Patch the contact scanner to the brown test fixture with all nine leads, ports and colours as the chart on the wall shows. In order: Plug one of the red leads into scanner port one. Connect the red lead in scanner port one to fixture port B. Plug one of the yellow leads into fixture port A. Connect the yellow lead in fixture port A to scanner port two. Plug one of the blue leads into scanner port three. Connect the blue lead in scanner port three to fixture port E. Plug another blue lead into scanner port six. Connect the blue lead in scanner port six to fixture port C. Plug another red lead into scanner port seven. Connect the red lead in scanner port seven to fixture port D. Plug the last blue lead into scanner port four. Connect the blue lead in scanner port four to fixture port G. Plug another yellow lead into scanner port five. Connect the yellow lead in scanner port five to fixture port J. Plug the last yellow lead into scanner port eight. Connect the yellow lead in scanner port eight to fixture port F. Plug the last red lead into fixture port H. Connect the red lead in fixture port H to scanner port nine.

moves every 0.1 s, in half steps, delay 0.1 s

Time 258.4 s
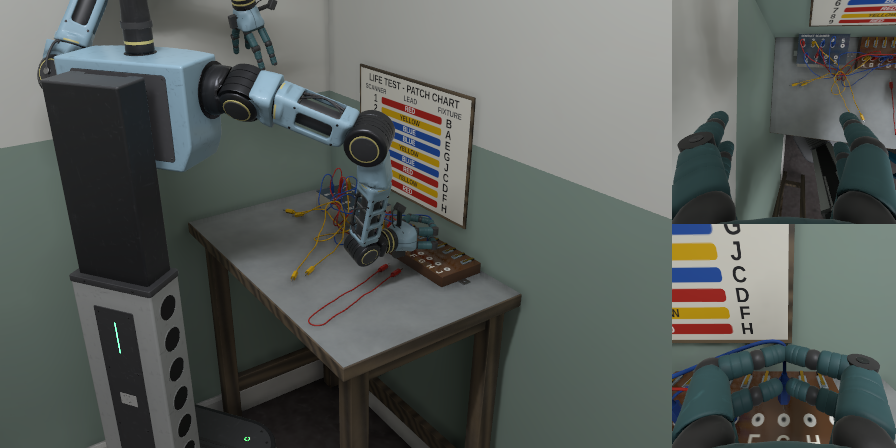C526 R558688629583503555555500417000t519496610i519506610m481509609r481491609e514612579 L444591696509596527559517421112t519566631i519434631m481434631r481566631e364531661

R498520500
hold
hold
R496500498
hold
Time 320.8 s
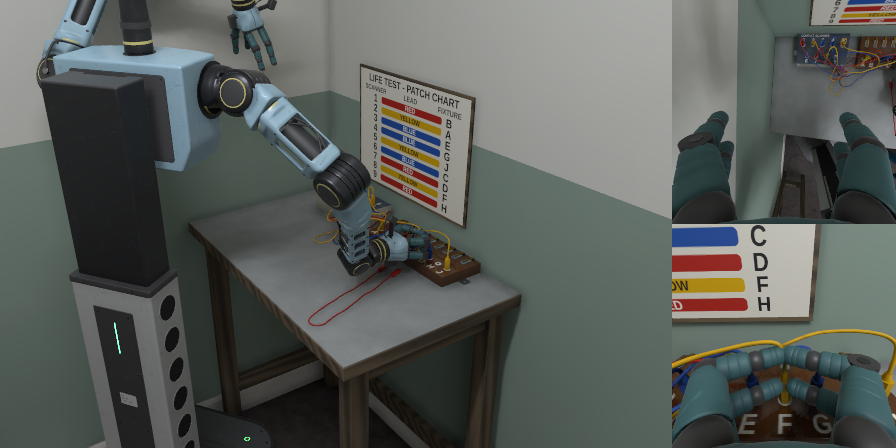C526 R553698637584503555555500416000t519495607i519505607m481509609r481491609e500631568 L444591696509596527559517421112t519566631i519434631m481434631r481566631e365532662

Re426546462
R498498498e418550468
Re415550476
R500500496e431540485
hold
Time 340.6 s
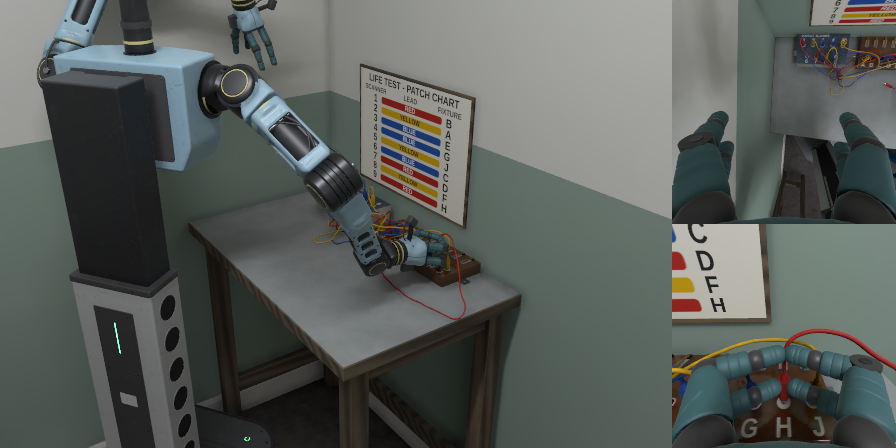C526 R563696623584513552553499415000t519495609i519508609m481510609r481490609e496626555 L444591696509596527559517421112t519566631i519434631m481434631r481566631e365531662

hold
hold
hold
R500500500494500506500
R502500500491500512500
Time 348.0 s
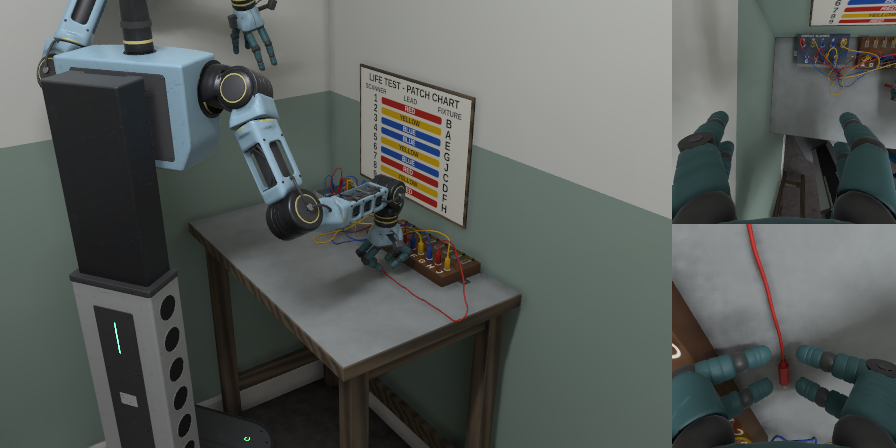C526 R526714623497600507406500465020t519482609i519518609m481518609r481482609e475647564 L444592696509596527559517421112t519566631i519434631m481434631r481566631e365531661

R498516500t500505500i500495500m500495500r500505500
Ri500495500m500495500r500505500
Rt500505500i500495500m500495500r500505500
Rt500505500i500495500m500495500r500505500
Ri500495500m500500499r500499500
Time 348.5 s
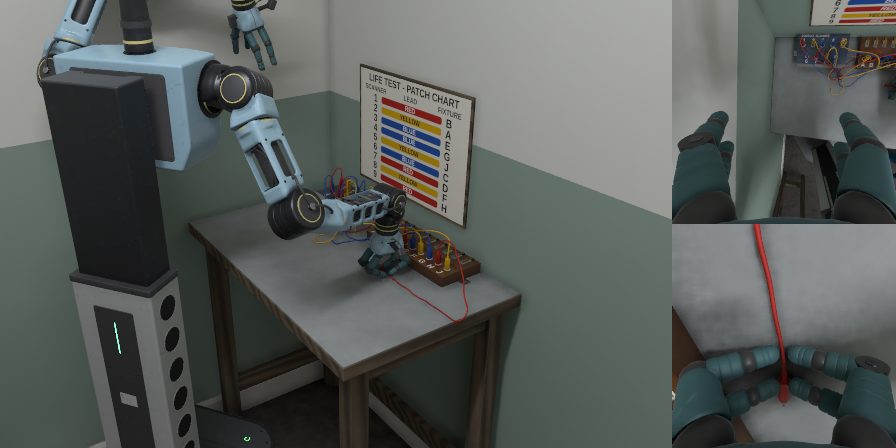C526 R526718623497600508408500460005t519489609i519510609m481511609r481489609e476647565 L444591696509596527559517421112t519566631i519434631m481434631r481566631e365531661

Rt500505500i500495500m500501499
Rt500505500i500495500
Rt500505500i500495500
Rt500502498i500496497m500496498r500504498
Rt500503497i500494496m500494497r500506497
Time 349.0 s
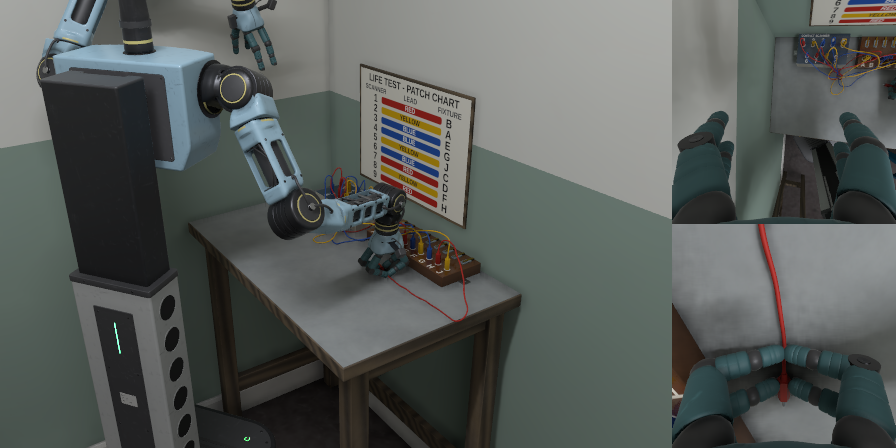C526 R526718623497600507408501460000t519494610i519507610m481512609r481488609e476647565 L444591696509596527559517421112t519566631i519434631m481434631r481566631e365531661

Rt500504496i500493495m500494497r500507497
R498500500t500504497i500495496m500496498r500504498
R498490500
R498480498i500494496r500504497
R498462498i500493495m500495497r500505497e500498494
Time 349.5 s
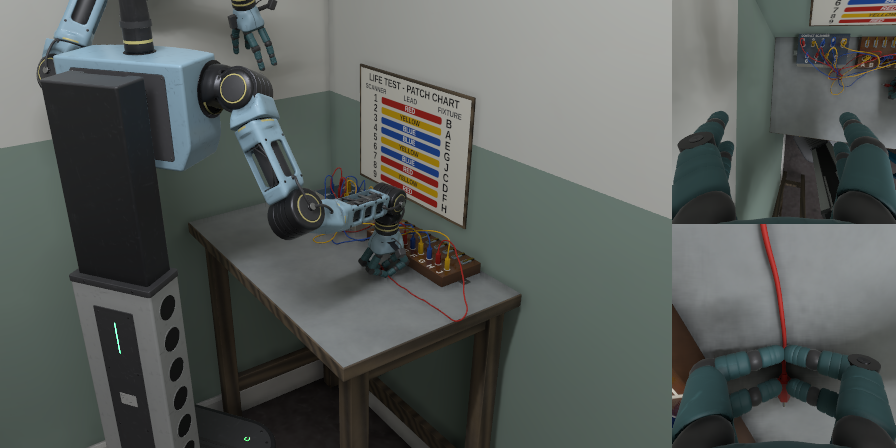C526 R526717623497600507408500460000t519494609i519507609m481510608r481490608e476647565 L444592696509596527559517421112t519566631i519434631m481434631r481566631e365531662

R496452498t500505497e500496492
R496460498500498500500t500505496i500492494m500494496r500506496e500498494
Rt500506496i500491494m500493496r500507496
Rm500493495r500507495
Ri500490493m500492495r500508495
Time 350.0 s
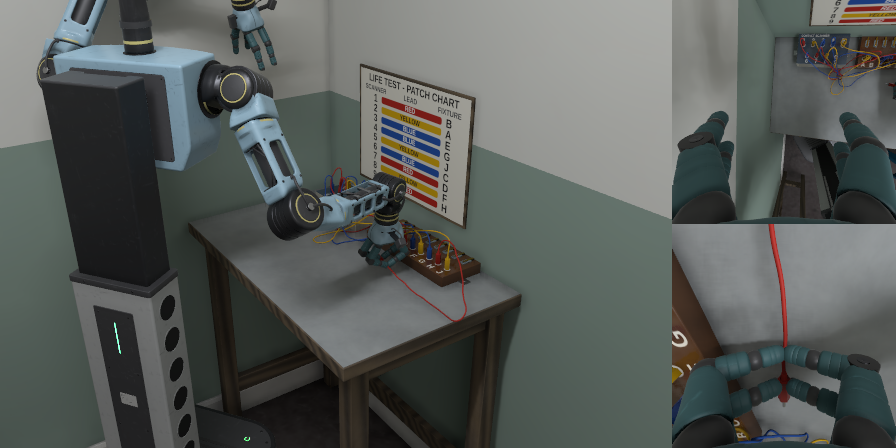C526 R526711623497600508409501460000t519494609i519506609m481510608r481490609e475647563 L444591696509596527559517421112t519566631i519434631m481434631r481566631e365531661

Rt500506495i500490492m500491494r500509494
Rt500507494m500491493r500509493
Ri500489491r500510492
R498492500500498498500i500488491m500490492
R498484502498496496500t500508494m500489492r500511492
R498462508495488486500i500488490m500489491r500511491
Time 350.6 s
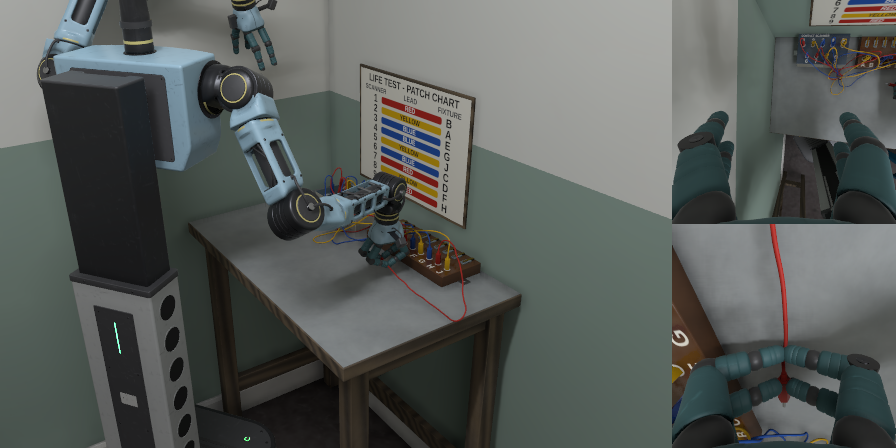C526 R526710623497600508409501459000t519494609i519506609m481509609r481490609e476647563 L444592696509596527559517421112t519566631i519434631m481434631r481566631e365531661

R497434518491476474500t500509493i500487489m500488490r500512490
R494408536486462459500
R489394553485452443500i500486488m500487490r500513490e529474484
R484390571487446433500t500509492m500487489r500513489e534476492
R480394587492446426500t500510492i500485487m500486489r500514489
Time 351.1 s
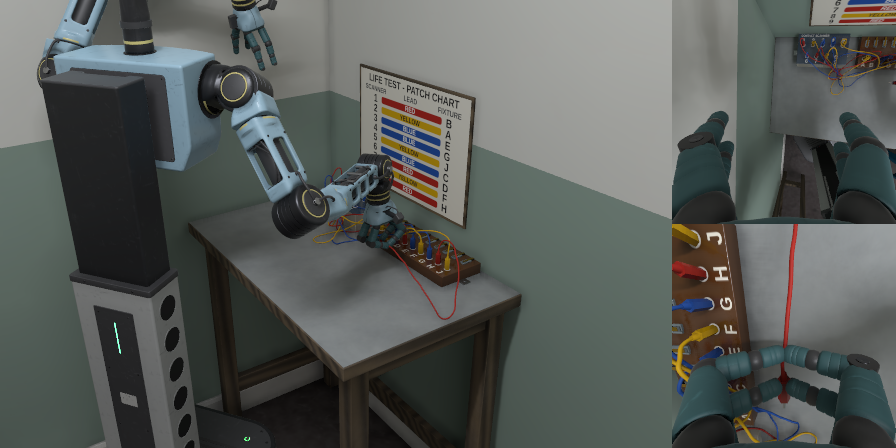C526 R527698627517599502419515443000t519494609i519506609m481509608r481491608e479643560 L444591696509596527559517421112t519566631i519434631m481434631r481566631e365531661

R477402601498448422500m500486488r500514488
R476412611504450422500t500510491i500484486r500515487
R474426619508450423500t500511491i500484485m500485487e538498540
R474440625510450423500m500484486r500516486e529508551
R473454630510450423500t500511490i500483484e517516559
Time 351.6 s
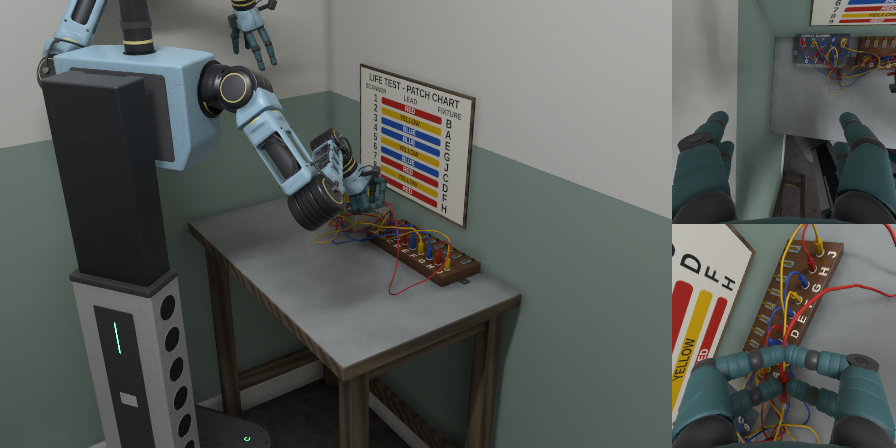C526 R524678647562577514461546420000t519494609i519506609m481509608r481491608e487640564 L444592696509596527559517421112t519566631i519434631m481434631r481566631e365531661

R471466632506450420500m500484485r500517485e509522568
R469482634500450418500t500512490i500483483e504526574
R469496632492448414500e498526580
R469514630482448413500
R468532626472446413500
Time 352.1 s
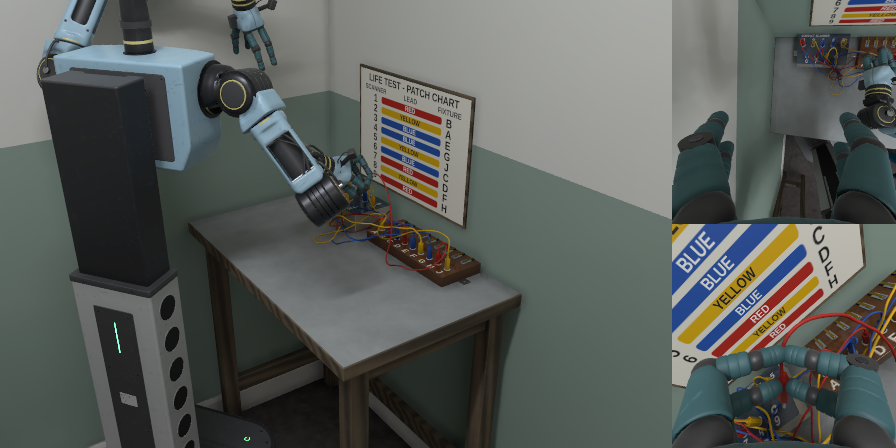C526 R519672674584536540517553417000t519495609i519506609m481509608r481491608e489645578 L444592696509596527559517421112t519566631i519434631m481434631r481566631e365531661

R466554614464448420500
R467574594458450430500
R471578566461460446500
R478564537470472463500
R485542517481482479500
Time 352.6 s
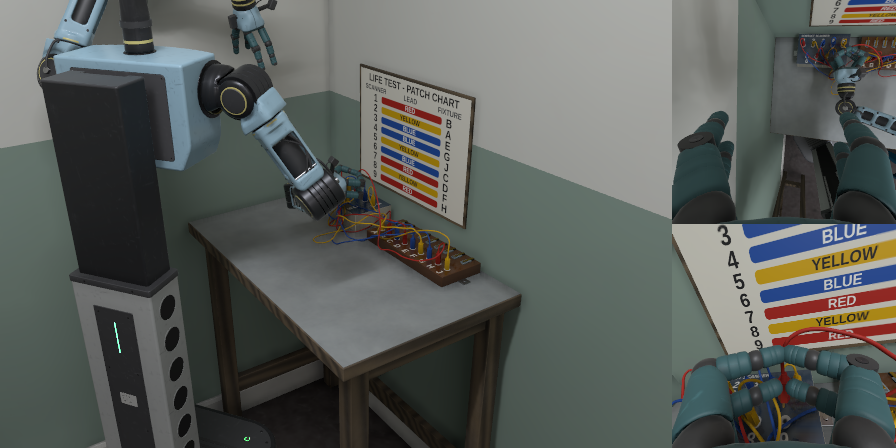C526 R513681696577504563562513423000t519495609i519506609m481509608r481491608e487648593 L444592696509596527559517421112t519566631i519434631m481434631r481566631e365531661

hold
hold
hold
hold
hold
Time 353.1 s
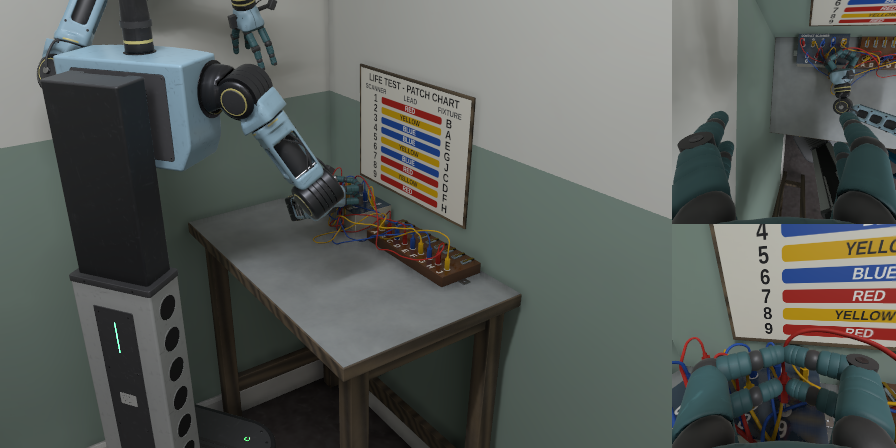C526 R512687699573502569569500427000t519495609i519506609m481509608r481491608e486648595 L444591696509596527559517421112t519566631i519434631m481434631r481566631e365531661

R504500506m500483485
R508502510
R508504510
R502506504
R496504496
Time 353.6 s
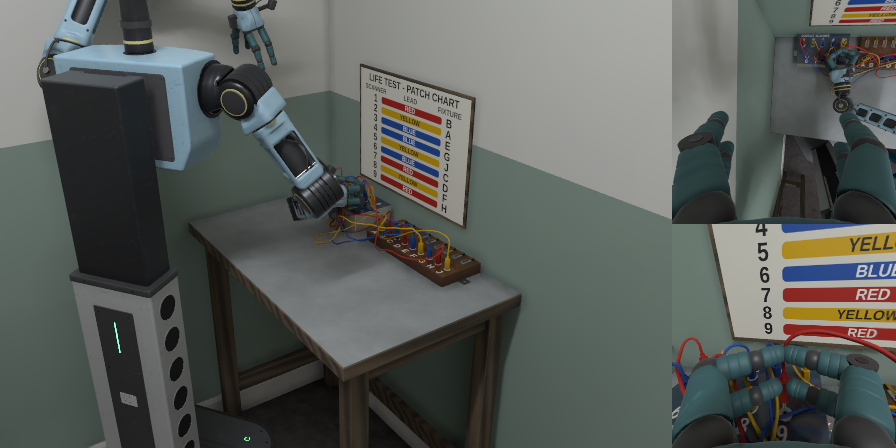C526 R513687700572502569569500428000t519495609i519506609m481509608r481491609e486648596 L444592696509596527559517421112t519566631i519434631m481434631r481566631e365531661

R489502489
R485500483
R483498477
R481498473
R481498473
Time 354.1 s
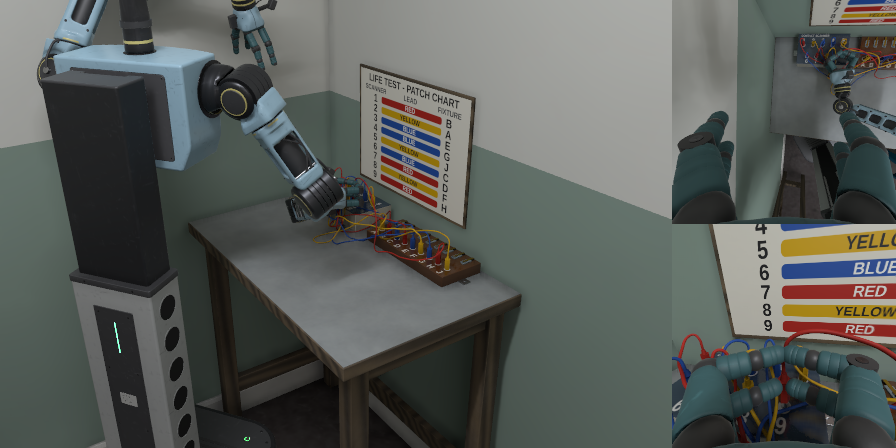C526 R512688698572503569569501428000t519495609i519506609m481509609r481491609e486649595 L444592696509596527559517421112t519566631i519434631m481434631r481566631e365531661

hold
R494498494
R502496508
R509496518
R513496521
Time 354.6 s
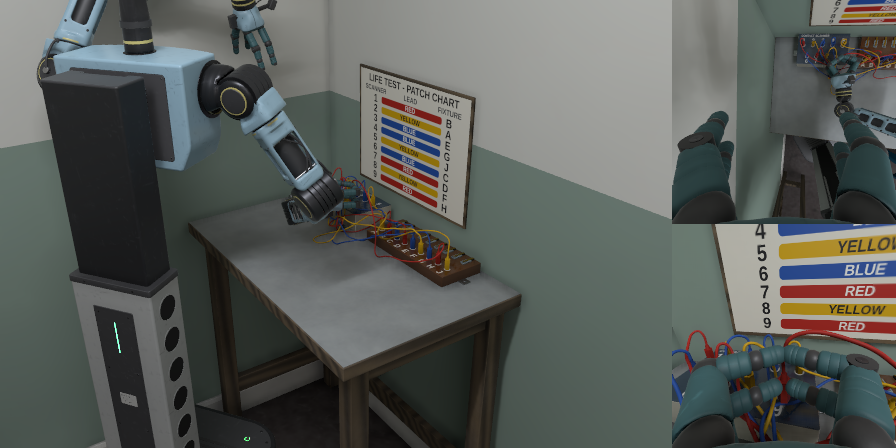C526 R510688695572502569569500428000t519495609i519506609m481509609r481491609e486649593 L444591696509596527559517421112t519566631i519434631m481434631r481566631e365531661

R511498519
R509498512
R502498506
hold
hold
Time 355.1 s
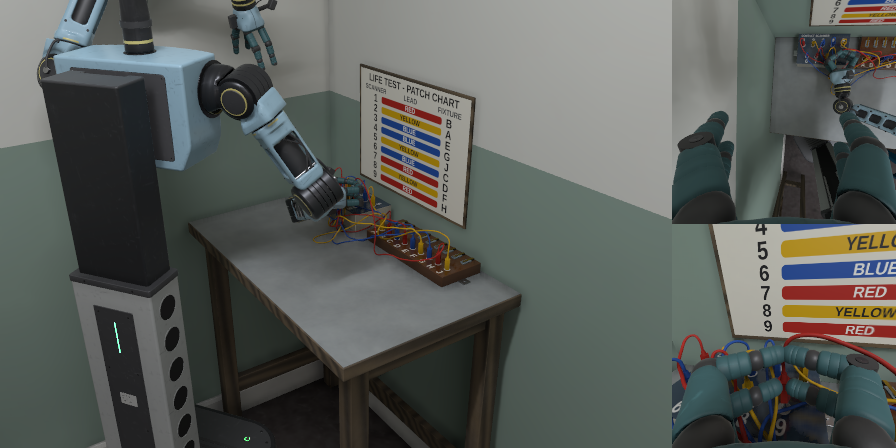C526 R512688699572502569569500428000t519495609i519506609m481509609r481491609e486649596 L444592696509596527559517421112t519566631i519434631m481434631r481566631e365531661

hold
R498494498
R498490498
R498488498
R496488498
R492490492
